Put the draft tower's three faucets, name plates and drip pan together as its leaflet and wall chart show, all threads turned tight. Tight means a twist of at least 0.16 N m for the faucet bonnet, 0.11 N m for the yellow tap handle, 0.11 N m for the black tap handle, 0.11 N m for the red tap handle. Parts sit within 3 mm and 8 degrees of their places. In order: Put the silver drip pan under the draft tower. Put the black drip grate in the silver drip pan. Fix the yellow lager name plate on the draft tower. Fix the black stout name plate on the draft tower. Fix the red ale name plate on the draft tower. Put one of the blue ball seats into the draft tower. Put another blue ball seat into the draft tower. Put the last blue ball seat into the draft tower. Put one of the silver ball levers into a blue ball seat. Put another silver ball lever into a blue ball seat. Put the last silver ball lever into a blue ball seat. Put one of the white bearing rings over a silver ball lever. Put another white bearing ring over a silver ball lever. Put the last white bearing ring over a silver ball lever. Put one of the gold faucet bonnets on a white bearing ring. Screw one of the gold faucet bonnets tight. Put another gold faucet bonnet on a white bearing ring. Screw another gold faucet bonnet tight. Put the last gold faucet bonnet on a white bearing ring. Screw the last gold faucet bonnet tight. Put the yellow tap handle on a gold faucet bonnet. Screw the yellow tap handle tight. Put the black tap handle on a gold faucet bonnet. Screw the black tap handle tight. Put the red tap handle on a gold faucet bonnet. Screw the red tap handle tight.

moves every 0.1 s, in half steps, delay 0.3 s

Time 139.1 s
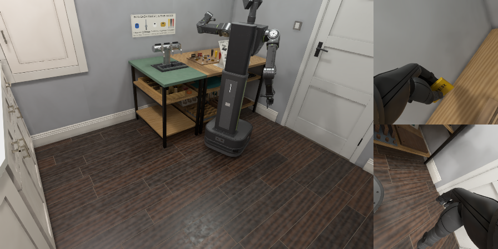C533 R723747728511598484545510589081t513490603i518589604m503590605r489590602l476588586e681645675 L566608932497598517527517405001t513467605i520454605m507454605r491464547l482465543e548589834

R500448498e500446500 L501446496e500446500
R500450498e500448502 L500446498e500446500
R500454498e501452506 L500452498e498444500
R500464498e502458509 L500462498e498450498
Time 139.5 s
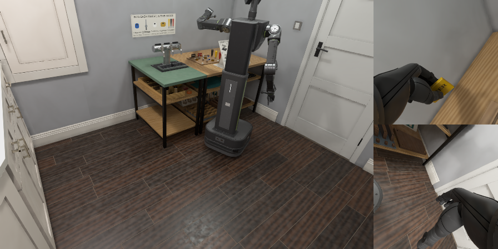C533 R723737728511598484545510589081t513490603i518589604m503590605r489590602l476588586e682633675 L566598932497598517527517405001t513467605i520454605m507454605r491464547l482465543e548578834

Le497466497
hold
hold
hold
